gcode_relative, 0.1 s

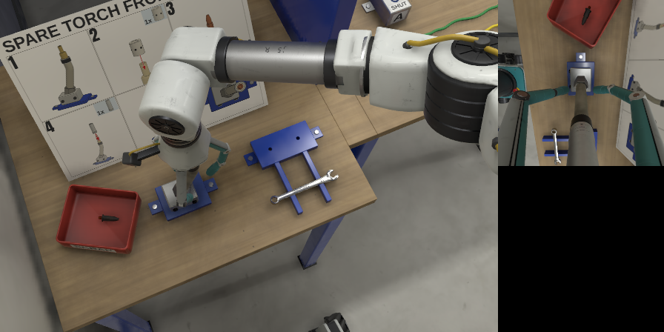R 525 95 75, 1 1 -100, 89 -46 0, 54, tips 0 -33 199, 29 17 199, -29 17 199. Camera 183 125 980, 34 -14 -93, -35 -94 1

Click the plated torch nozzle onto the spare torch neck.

G91 G1 X0.0 Y0.0 Z0.0 A0.0 B0.0 C0.0 S53.5
